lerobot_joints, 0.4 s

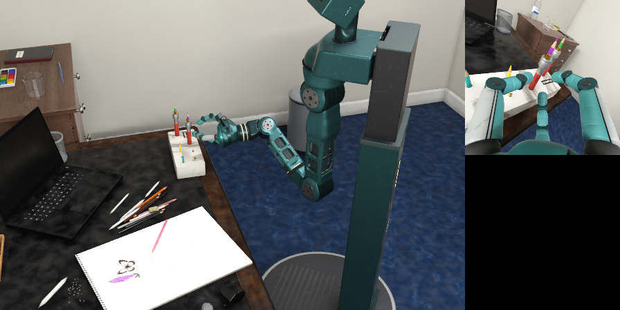R joints 25 -8 133 66 -68 53, 517 -48 110, 98 -11 -19, -13 -99 -9, 38, tips 0 -27 153, 24 14 152, -24 14 153. Torso joints 484. Base. Camera -239 1485 1145, 32 -77 -56, -93 -37 -1
{"j1.pos": 24.6, "j2.pos": -7.6, "j3.pos": 132.9, "j4.pos": 66.2, "j5.pos": -67.9, "j6.pos": 52.7, "grip.pos": 26, "thumb_x.pos": 0.0, "thumb_y.pos": -27.2, "thumb_z.pos": 152.7, "index_x.pos": 23.5, "index_y.pos": 13.6, "index_z.pos": 152.3, "middle_x.pos": -23.9, "middle_y.pos": 13.8, "middle_z.pos": 152.8, "t1.pos": 483.8, "forward.pos": 0.0, "left.pos": 0.0, "turn_left.pos": 0.0}

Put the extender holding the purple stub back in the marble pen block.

{"j1.pos": 25.7, "j2.pos": -3.8, "j3.pos": 142.1, "j4.pos": 63.0, "j5.pos": -74.2, "j6.pos": 64.7, "grip.pos": 34, "thumb_x.pos": 0.0, "thumb_y.pos": -33.3, "thumb_z.pos": 152.6, "index_x.pos": 29.0, "index_y.pos": 17.3, "index_z.pos": 152.3, "middle_x.pos": -28.5, "middle_y.pos": 16.6, "middle_z.pos": 152.6, "t1.pos": 483.8, "forward.pos": 0.0, "left.pos": 0.0, "turn_left.pos": 0.0}
